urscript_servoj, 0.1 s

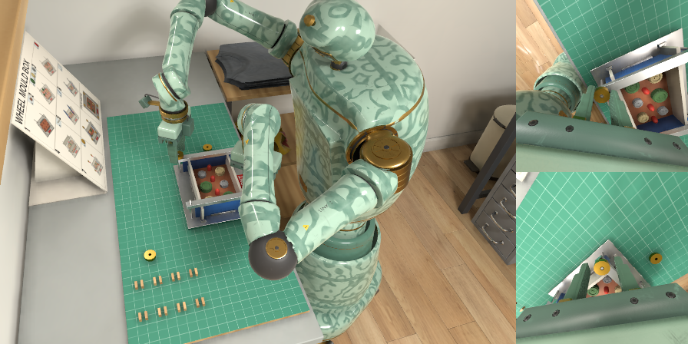R joints 134 20 -119 101 138 -81 122, 508 -79 92, 1 0 -100, -50 -87 0, 42. L joints 92 27 -68 136 147 -141 -147, 347 91 90, 0 0 -100, 79 -62 0, 26. Torso joints 201. Base. Camera 598 775 867, -25 -67 -70, -95 29 6
servoj([2.3411, 0.3432, -2.0852, 1.7542, 2.4136, -1.4179, 2.1280]) # right
rq_move(157) # right
servoj([1.5970, 0.4746, -1.1899, 2.3657, 2.5674, -2.4531, -2.5700]) # left
rq_move(195) # left
set_torso([0.201])
set_base([0.000, 0.000, 0.0000])

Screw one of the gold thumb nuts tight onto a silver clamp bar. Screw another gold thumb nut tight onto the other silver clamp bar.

servoj([2.2515, 0.3800, -1.9633, 1.7485, 2.3752, -1.5446, 1.6866]) # right
servoj([1.5944, 0.4764, -1.1929, 2.3675, 2.5631, -2.4519, -2.5647]) # left
rq_move(255) # left
set_base([0.000, 0.000, -0.0002])
